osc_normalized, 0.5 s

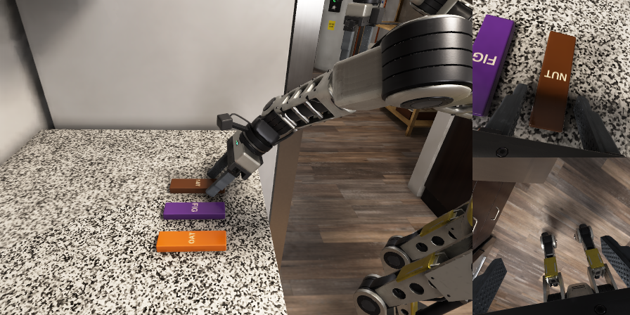R 402 37 241, 0 0 -100, 0 -100 0, 110. L 470 500 20, 46 46 -76, 71 -71 0, 55. Camera 78 877 416, 56 -64 -52, -74 -67 3

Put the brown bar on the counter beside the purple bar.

[0.000, 0.000, 0.000, 0.000, 0.000, 0.000, -1.00, -0.003, 0.003, 0.095, 0.000, -0.001, -0.006, -0.20]
